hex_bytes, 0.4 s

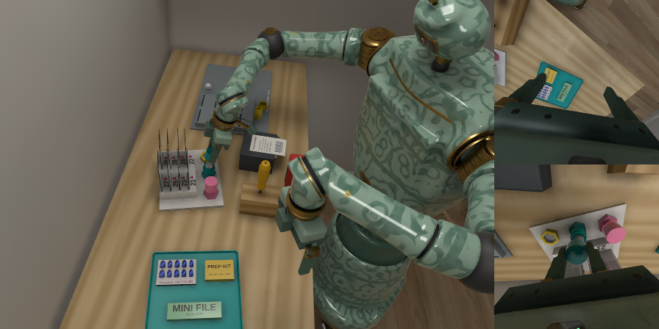R -39 849 830, -24 97 -4, 15 0 -99, 37. L 147 678 423, 0 100 0, 30 0 -95, 110. Base. Camera 955, 6 73 68, 100 -8 0

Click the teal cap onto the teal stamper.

82083F8B4800800800C02800800800800800800000800800800
